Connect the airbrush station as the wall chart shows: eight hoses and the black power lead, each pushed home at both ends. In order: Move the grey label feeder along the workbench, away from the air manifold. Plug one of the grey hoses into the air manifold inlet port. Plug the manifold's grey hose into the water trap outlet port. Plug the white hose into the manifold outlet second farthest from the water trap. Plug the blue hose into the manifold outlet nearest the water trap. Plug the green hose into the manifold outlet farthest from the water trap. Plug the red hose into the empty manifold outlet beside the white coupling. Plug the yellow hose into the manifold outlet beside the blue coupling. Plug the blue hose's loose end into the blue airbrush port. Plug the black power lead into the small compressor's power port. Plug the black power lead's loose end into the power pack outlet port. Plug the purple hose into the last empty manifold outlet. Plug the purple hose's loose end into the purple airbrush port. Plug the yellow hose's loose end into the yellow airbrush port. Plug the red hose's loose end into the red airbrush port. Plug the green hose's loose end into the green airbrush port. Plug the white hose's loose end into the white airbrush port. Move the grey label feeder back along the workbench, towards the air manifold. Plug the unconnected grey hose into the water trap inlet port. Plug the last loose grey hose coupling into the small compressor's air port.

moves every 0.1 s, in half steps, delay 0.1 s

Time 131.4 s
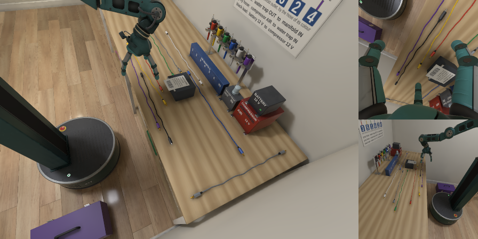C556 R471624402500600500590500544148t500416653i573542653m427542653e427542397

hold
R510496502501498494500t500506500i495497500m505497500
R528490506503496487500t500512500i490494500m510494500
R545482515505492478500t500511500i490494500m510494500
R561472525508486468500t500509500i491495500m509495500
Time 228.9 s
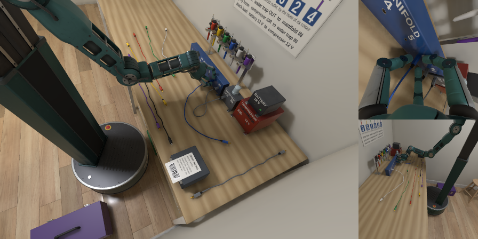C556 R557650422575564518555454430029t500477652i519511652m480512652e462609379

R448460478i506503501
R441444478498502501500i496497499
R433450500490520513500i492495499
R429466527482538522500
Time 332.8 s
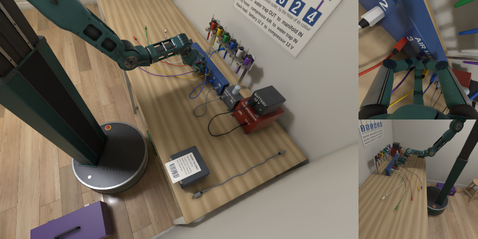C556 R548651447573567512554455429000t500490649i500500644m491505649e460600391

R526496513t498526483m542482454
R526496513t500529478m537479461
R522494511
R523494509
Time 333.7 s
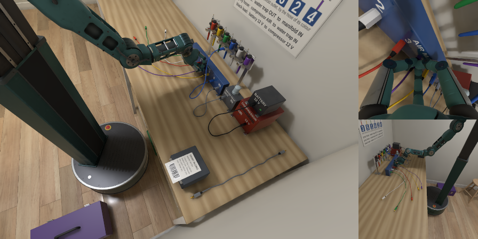C556 R549651447573567513554455429000t500490649i500500644m490506650e462598392

R493500498t500487504i520511508m489506503
R489500496t500486504m488507503
R487498493t500488503i518511507m488507503
R477488491t500497501i515509505m495503501
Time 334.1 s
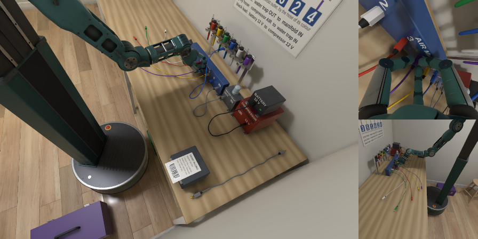C556 R547651447574566513553455428019t500479652i511506649m483510652e459600390

R462482485t500501500i512507504m499500500
R448466478i502501501m502499500
R440448477500498500500i496498499
R427442493497484500500
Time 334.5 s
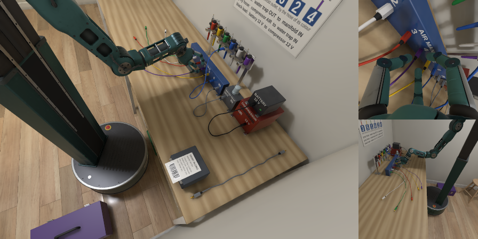C556 R540647444574566513553455428036t500476653i526515654m479512653e452605386

R414452511494468502500i496498499
R403474530493454504500i498499499
R395494539494446502500
R390504543494442502500
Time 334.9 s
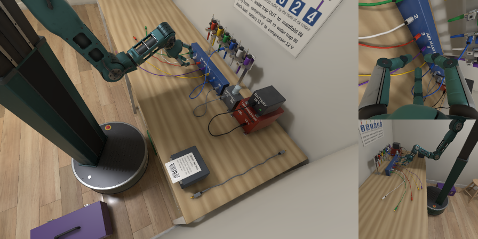C556 R522637445569567526567454442031t500476653i521512653m480512653e444609382

R389506544496440501500
R390506546498438501500
R392508544500438503500
R392508544503438503500
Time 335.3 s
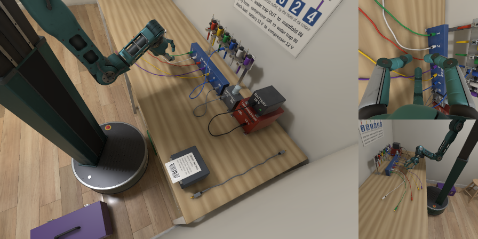C556 R499638455553569550585452476030t500476653i520512652m480512653e437611380

R393508543505438503500
R393508543505438503500
R393508543507438505500
R395508545509440505500
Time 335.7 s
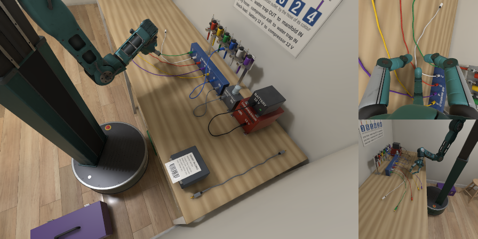C556 R476640464525568569588454514030t500476653i520512652m480512653e434611380

R398510542511440507500
R404516531508444509500
R414524518505452509500
R432532502501462507500
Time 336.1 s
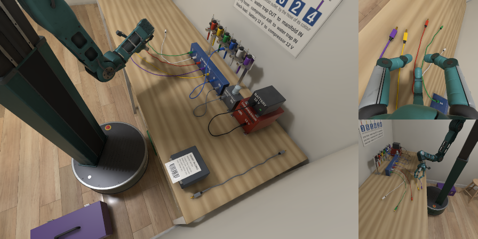C556 R453642473490564577577456546030t500476653i520512652m480512653e434610384

R450538489498470507500
R469536484495480507500
R482530484494490505500
R492518491496496501500
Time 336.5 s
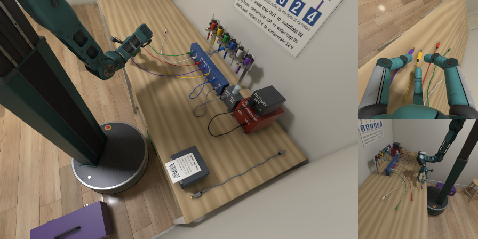C556 R441649471470563572567460563030t500476653i520512652m480512653e434610386

hold
R500500500
hold
hold
hold
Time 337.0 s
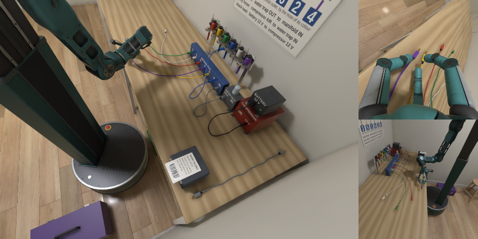C556 R440652470469564570566461565030t500476653i520512652m480512653e434610385

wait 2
R503512500500510500500
R504524499500522500500
R505528496500526500500
R506524498500526500500
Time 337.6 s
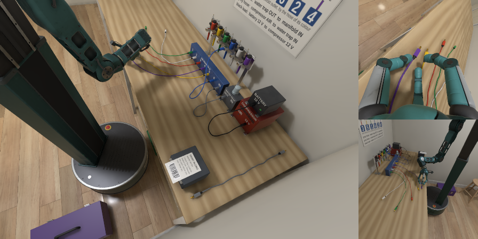C556 R441655470476564573572461558030t500476653i520512652m480512653e433611383

R503518503500518500500
R499514506
R499508506
R501504504t500503500i498499500m503498500
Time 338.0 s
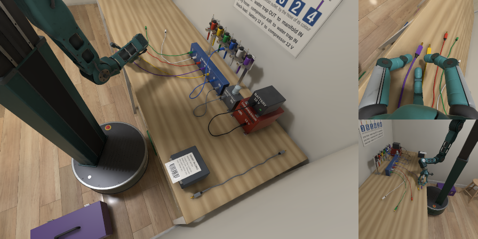C556 R441658471483564575577462550030t500477653i520512652m480512653e430612380

R500504503t500505500i496498500m505497500
R500506500t500505500
R500506500t500505500i496498500m505497500
R500506500t500504500i496498500m505497500
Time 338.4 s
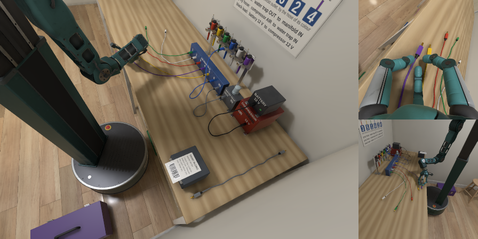C556 R441659471483564575577462551020t500483652i517510652m484509653e431612381

R500506500t500504501i496498500m505497500
R500506500t500504501i496498500m505497500
Ri496497500
Rt500499500i498499500m501499499
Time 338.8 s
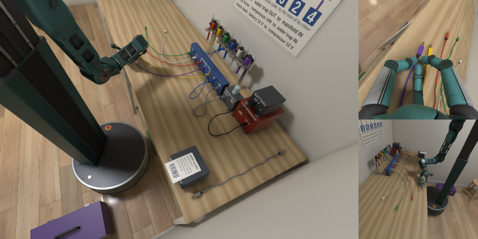C556 R441660471483564575577462550008t500489652i513507653m490506653e430612381

Rt500503499i495497498m506497497
Rt500507497i492495495m510494495
Rt500508497i491495495m510494495
Rm509495495
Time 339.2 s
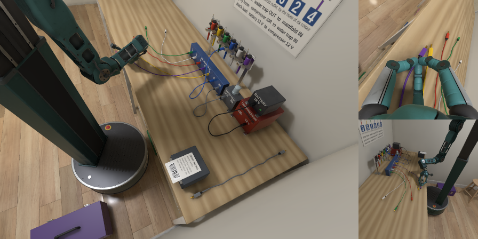C556 R441660471483564575577462551000t500492651i507504650m493504652e430612381

Rm509495495
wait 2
R499500486
R498500468
R496500457t500505498i496498498m508496496
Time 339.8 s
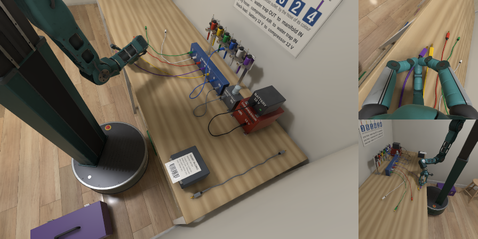C556 R441660469483564575577462551000t500492652i507504650m493504652e430612380

R496500454t500503499i499499500m505497498
R497500458t500502499i499500500m504498498
R496500467
R498498481t500498499i502501500m500500499
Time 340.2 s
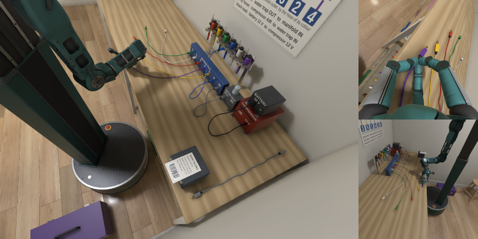C556 R441660460483564575577462550000t500491652i508504651m493504652e426613373

R499496493t500491500i508505501m493504500
R500496500t500487500i512507501m488507500
Rt500488501m488507501
R500496500t500492501
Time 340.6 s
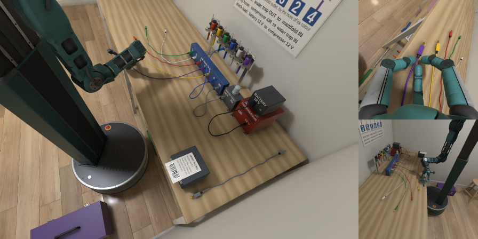C556 R440659459483564575577461550019t500482651i516509652m485508652e425613371

R500494500t500493501
R500494500t500495501m498501500
Rt500496501
Rt500500501
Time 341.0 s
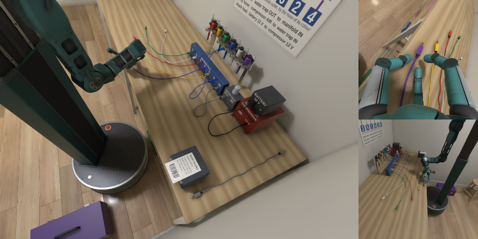C556 R440658459483564575577462551031t500475652i520511652m480512653e425613371

Rt500502500
R498500501
R494490505500492500500
R488480507500482500500
R486474509500478500500
R485478507500478500500
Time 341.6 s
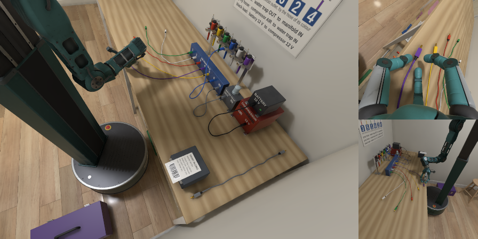C556 R439656459479564574574461555030t500476653i520511652m480512652e426613373

R491484505500486500500
hold
hold
hold
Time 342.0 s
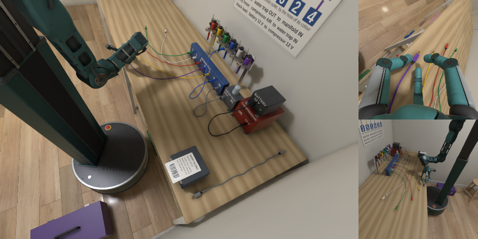C556 R437653460472564571568461562030t500476653i520511652m480512652e428613376

hold
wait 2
R502514512504498502500t500502500m501499500
R503526523508498504500t500508497i491495496m510495496
R501528527508498504500t500502500i499499500m502499500
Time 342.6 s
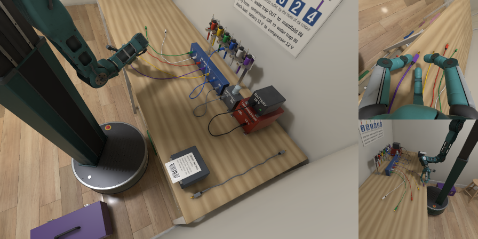C556 R437655462470563572568461562029t500478653i520511652m480511652e429612376

R499524524t500506498i494496498m507496497
R498514517t500512495i486492493m514492492
R498508510t500500501i501501502m499500502
R497508503t500497501i503502502m497502502
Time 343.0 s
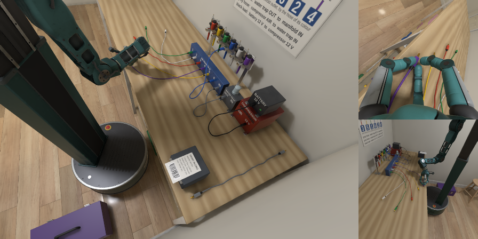C556 R437659466469560573568460561005t500488649i509505647m492505647e431612380

R497510500t500499501i502501502m498501502
R500506500t500503499i497498498m503498498
R500504500500500500500t500503499m504497498
Rt500502500i498499499m503498499
